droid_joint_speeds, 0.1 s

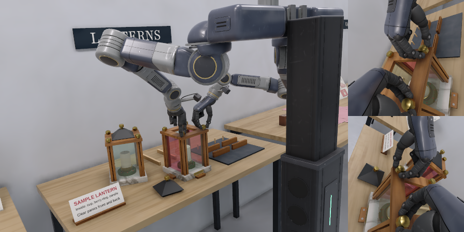R joints 53 57 -87 105 69 -64 -17, 439 -87 226, 0 0 -100, 45 89 0, 16, tips 15 30 124, 24 61 125, 7 62 125, -10 43 56, -22 42 51. L joints 32 101 -123 109 54 -26 54, 438 45 225, 0 1 -100, -67 74 0, 16, tips 16 -32 124, 24 -64 125, 6 -64 125, -9 -41 57, -21 -40 52. Torso joints 694. Base. Camera -505 792 591, 78 -59 -23, -62 -78 -8

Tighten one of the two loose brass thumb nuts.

[0.05, -0.09, -0.06, 0.16, -0.42, -0.01, 0.57, 0.99, 0.000, 0.000, 0.000, 0.000, 0.000, 0.000, 0.000, 0.000, 0.000, 0.000, 0.000, 0.000, 0.000, 0.000, 0.000, -0.08, 0.17, -0.24, -0.11, 0.68, 0.48, -0.85, 0.99, 0.000, 0.000, 0.000, 0.000, 0.000, 0.000, 0.000, 0.000, 0.000, 0.000, 0.000, 0.000, 0.000, 0.000, 0.000, 0.001, 0.000, 0.000, 0.00]
